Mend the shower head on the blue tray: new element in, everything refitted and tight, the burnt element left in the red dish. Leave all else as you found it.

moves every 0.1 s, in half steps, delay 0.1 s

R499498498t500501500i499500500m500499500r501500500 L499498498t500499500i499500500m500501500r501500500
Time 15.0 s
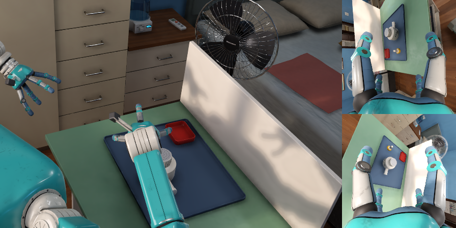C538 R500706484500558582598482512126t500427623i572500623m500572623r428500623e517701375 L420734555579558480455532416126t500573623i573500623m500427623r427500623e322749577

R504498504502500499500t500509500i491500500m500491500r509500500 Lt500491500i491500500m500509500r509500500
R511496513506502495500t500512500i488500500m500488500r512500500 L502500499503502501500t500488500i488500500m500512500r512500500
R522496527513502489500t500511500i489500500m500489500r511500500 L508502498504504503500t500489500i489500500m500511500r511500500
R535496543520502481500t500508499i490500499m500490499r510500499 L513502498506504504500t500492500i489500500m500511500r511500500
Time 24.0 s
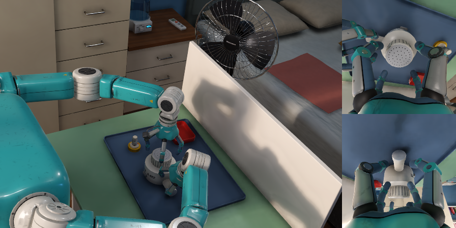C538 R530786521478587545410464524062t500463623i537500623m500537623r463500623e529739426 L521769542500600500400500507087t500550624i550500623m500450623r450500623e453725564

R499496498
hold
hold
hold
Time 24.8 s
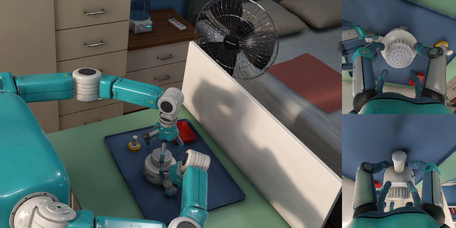C538 R530788521478587545410464524054t500466622i533500623m500533623r467500623e529740426 L521771543500600500400500506077t500546623i545500623m500455623r455500623e453725564

R493530508499498498500t500497501 L497522499t500503500
R496524504 L497520499
R496516502502500499500 L499514498
R498508501 L499506498
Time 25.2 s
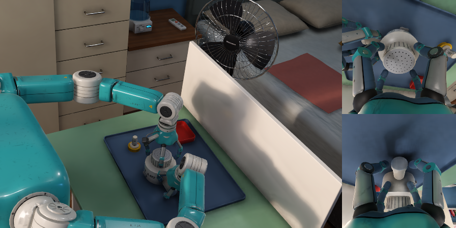C538 R529794523478587544409465523060t500463623i536500623m500536623r464500623e528743428 L521776543500600500400500506082t500548623i547500623m500453623r453500623e453728564

R498502501
L497498499
hold
hold
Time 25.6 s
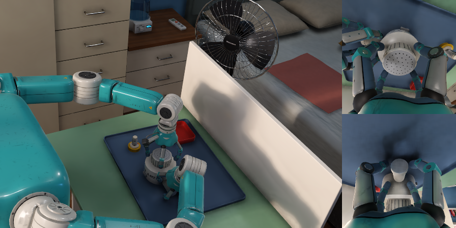C538 R529795524478586545409465523060t500463623i537500623m500537623r463500623e527744428 L521777543500600500400500507082t500548623i547500623m500453623r453500623e453729564

hold
hold
hold
Rt500509500i492500501m500492501r508500501 L500498500t500491500i492500500m500508500r508500500
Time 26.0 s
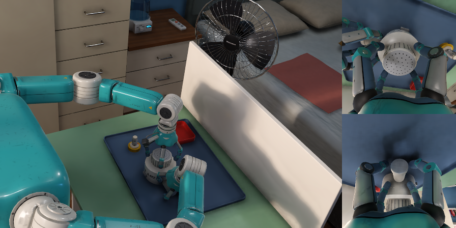C538 R529795523478586545409465523060t500463623i537500623m500537623r463500623e527744428 L521777543500600500400500506082t500548623i547500623m500453623r453500623e453729564

R499498498t500512500i489500501m500489501r511500501 L498500501t500488500i488500500m500512500r512500500
R499500498t500513500i488500500m500488500r512500500 Lt500488500i488500500m500512500r512500500
R497500499t500506500i489500500m500489500r511500500 L497498499499500498500t500497499i495500499m500505499r505500499
R497500499t500500499i500500499m500494499r506500499 Lt500487497i481500495m500518495r518500495
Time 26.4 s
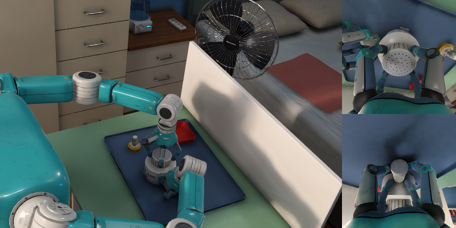C538 R529796523478587545409465523040t500474624i529500624m500527623r473500623e527744428 L521777543500600500400500507066t500540624i540500623m500461623r461500623e452729565

R497502499t500507498i491500497m500494498r506500498 L500498500t500476492i467500487m500533487r533500487
R497502499t500517493i477500490m500482491r518500491 L500498500500494500500t500472490i461500483m500538483r539500483
Rt500526487i466500481m500471482r529500482 L499496498500484500500r537500484
Rt500526486i466500480m500469480r532500479 L500496500500468500500t500473490
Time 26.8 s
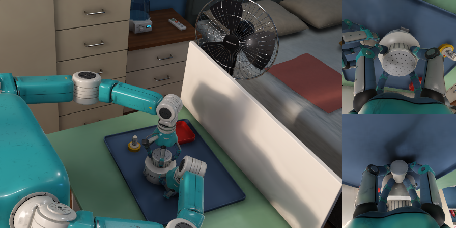C538 R529796523478586545409465523033t500475623i525500623m500522622r478500623e527744428 L521777543500600500400500504063t500538623i538500623m500462622r462500622e452729565

Rt500525487i469500482r531500480 L500496500500450500500
Rt500523488i470500483m500471482r529500482 L499496498502424499500
L499496498502402499500
Rm500472483r528500483 L500496500500392500500e499510498
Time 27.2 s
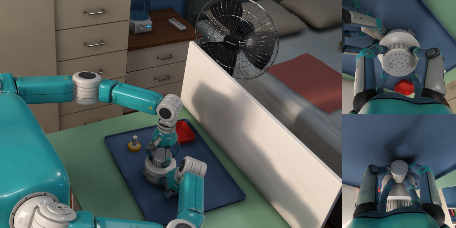C538 R529796523478586546409464523032t500477623i525500623m500522622r478500622e527744428 L521777543500600500408500462062t500538623i538500622m500463622r462500622e452729565

R497500499t500522489m500473484 L500496500500390500500
Ri471500484r527500484 L499496498503392501500
L499496498503394501500
L499496498503394501500
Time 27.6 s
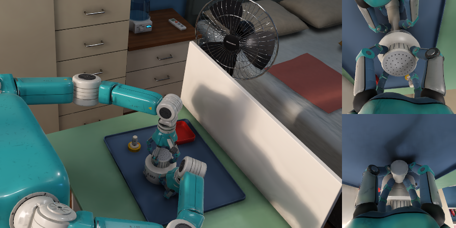C538 R529796523478586546410464523032t500477623i525500623m500522622r478500622e527745428 L521777543500600500463500407062t500538623i538500622m500462622r462500622e452731564

L499496498502392499500e501508497
L499496498500392500500
L499496498501394502500
L499496498501394502500e503510492
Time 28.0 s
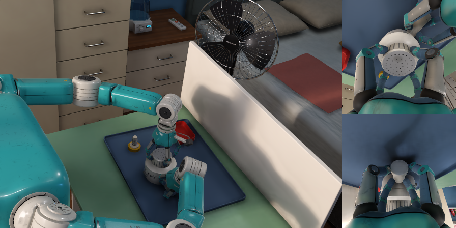C538 R529796523478586546410464523032t500477623i525500623m500522622r478500622e527745428 L521777543501600499541499409062t500538622i538500622m500462622r462500622e452732564

L499496498503394501500
L498496501503394501500
L500496500501394502500
L499496498501394502500
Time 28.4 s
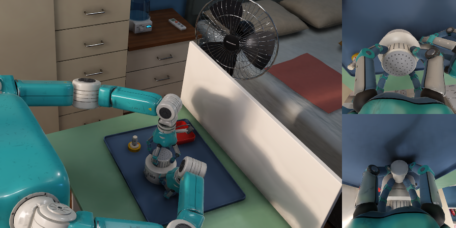C538 R529796523478586546410464523032t500477623i525500623m500522622r478500622e527745428 L521777543501600500593499464062t500538622i538500622m500462622r462500622e452734563

L497496499501394502500
L497496499501394502500e500512491
L497496499501392502500
L499496498501392502500
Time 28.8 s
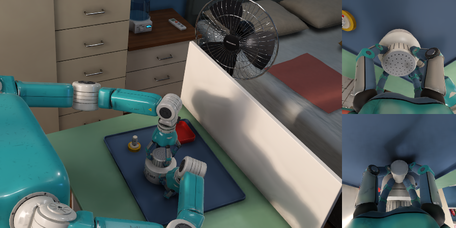C538 R529796523478586546410464523032t500477623i525500623m500522622r478500622e527744428 L521777543501600500591499541062t500538622i538500622m500462622r462500622e452736563

L499496498501394502500
L497496499501394502500
L497496499501394502500
L498496501501392502500e501512488
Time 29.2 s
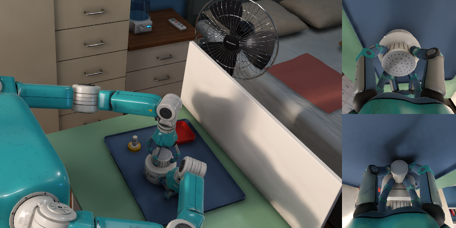C538 R529796523478586546410464523032t500477623i525500623m500522622r478500622e527744428 L521777543501600500535500594062t500538622i538500622m500462622r462500622e452737561

L497496499500392500500
L497496499500392500500
L499496498501396502500
L499496498499412503500
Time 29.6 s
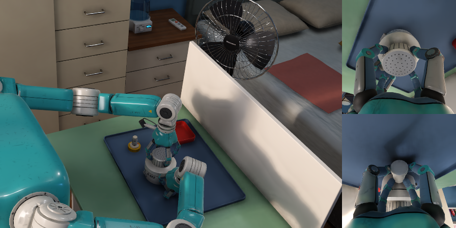C538 R529796523478586546410464523032t500477623i525500623m500522622r478500622e527744428 L521777543501600500458500591062t500538622i538500622m500462622r462500622e452740560

L499496498500430500500
L497496499500460500500
Li462501483r537501484
hold
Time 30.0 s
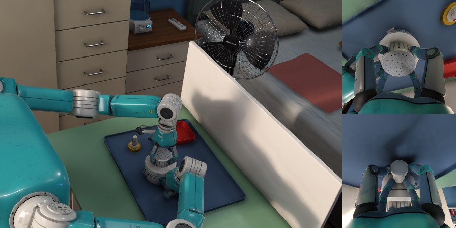C538 R529796523478586546410464523032t500477623i525500623m500522622r478500622e527744428 L521777543500600500424500566062t500538622i538500622m500462622r462500622e452741558

Li462501483m501537484r537501484
Lt500479494i470501490m501529490r529501490
L499496498500502500500t500493499i489500498m500511498r511500498
L499496498500504500500t500501500i501500500m500499500r499500500
Lt500502500i502500500m500498500r498500500
L500496500498508501500t500503500i503500500m500497500r497500500
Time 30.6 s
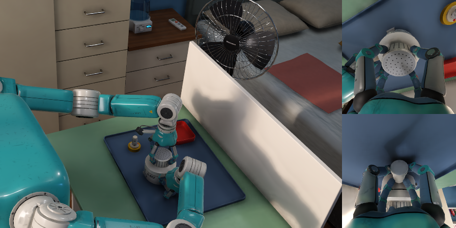C538 R529796523478586546410464523032t500477623i525500623m500522622r478500622e527744428 L521776543500600500425500567065t500539623i539500623m500461623r461500623e453741558

L500496500497528499500t500503500i503500500m500496500r497500500
L497496499499550498500t500507500i507500500m500493500r493500500
L497498499499574498500t500505500i506500500
L498498501500592500500i504500500e502494504
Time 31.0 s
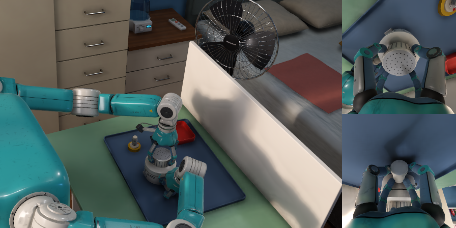C538 R528796523478586546410464523032t500477623i525500623m500522622r478500622e527744428 L521776543501600499440501580073t500544623i543500623m500457623r457500623e452740559

L498496501500600500500
L498496501500600500500
L500496500497600499500
L499498498497600499500
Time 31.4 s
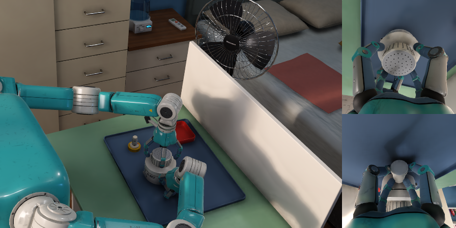C538 R528796523478586546410464523032t500477623i525500623m500522622r478500622e527745428 L521776543500600500507500600080t500547623i547500623m500453623r453500623e452738560

L497498499499602498500
L498496501499600498500e502496504
L500496500500600500500
L499496498500602500500
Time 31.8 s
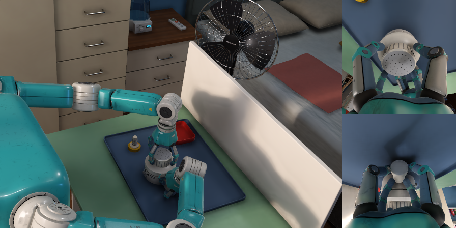C538 R528796523478586546409464523032t500477623i525500623m500522622r478500622e527745428 L521776543501600500573500568080t500547623i547500623m500453623r453500623e452736562

L499496498497602499500
L498496501497600499500
L498498501499600498500
L497498499500602500500
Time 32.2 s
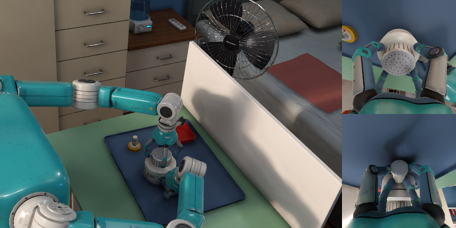C538 R528796523478586546410464523032t500477623i525500623m500522622r478500622e527745428 L521776543500600499600500500080t500547623i547500623m500453623r453500623e452734563

L499496498500600500500e503498496
L500496500497596499500
L499498498497584499500
L498496501500564500500
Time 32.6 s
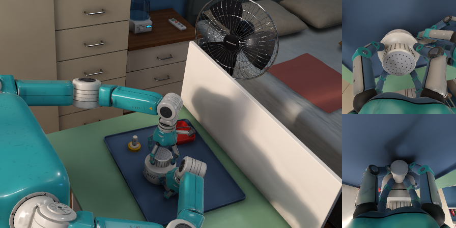C538 R528796523478586546410464523032t500477623i525500623m500522622r478500622e527745428 L521776543500600500573500432080t500547623i547500623m500453623r453500623e452733563

L499496498500538500500
hold
hold
hold
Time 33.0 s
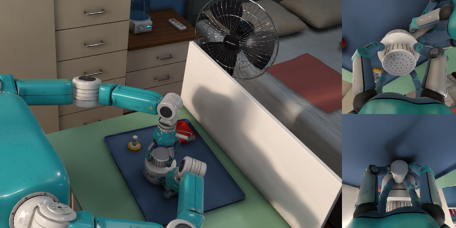C538 R528796523478586546409464523032t500477623i525500623m500522622r478500622e527745428 L521776543500600500549500413080t500547623i547500623m500453623r453500623e453732563

L496498500501500497500t500491500i491500500m500509500r509500500
L493500499t500488500i488500500m500512500r512500500
L493500499t500488500i488500500m500512500r512500500
Lt500494499i490500499m500510499r510500499
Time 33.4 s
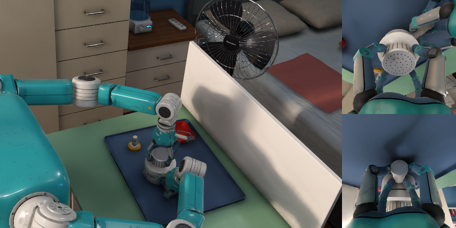C538 R528796523478586546409464523032t500477623i525500623m500522622r478500622e527745428 L521776543501600500549499413068t500541623i541500623m500459623r459500623e452733565

Lt500484496i475500493m500524494r522500494
L497498499500496500500t500473490i461500483m500537484r536500485
L497498499500478500500t500471489i459500481m500539482r538500483
L499496498500454500500t500472489i460500482
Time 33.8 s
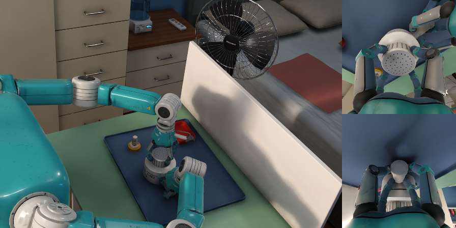C538 R528796523477586546409464523032t500477623i525500623m500522622r478500622e527745428 L521776543501600500550499413063t500538623i539500623m500462623r463500623e452733565

L499496498500428500500
L497496499500408500500
L497496499500398500500
L497496499500394500500e500514496
